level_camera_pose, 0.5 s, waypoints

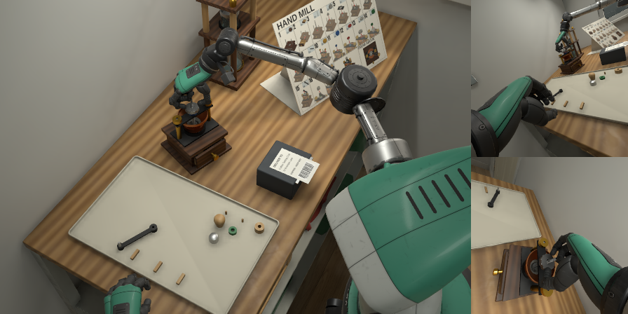R -126 987 968, -1 100 1, -98 0 -21, 18, tips 17 24 106, 17 69 107, 6 44 74, -10 40 66, -21 39 60. L -201 1036 453, 13 83 54, 20 51 -84, 16, tips 15 -32 124, 21 -62 125, 4 -62 125, -13 -63 122, -28 -65 109. Base. Camera 2004, -1 78 63, 100 1 0
R468747492499600501402500479018t500500500i500500500m500500500r500500500l500500500 L450759363513583554520551416016t500500500i500500500m500500500r500500500l500500500 B500500500

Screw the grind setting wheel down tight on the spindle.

R468747492499600501402500479012t501506501i500499500 Lm500499500r500499500l500501500
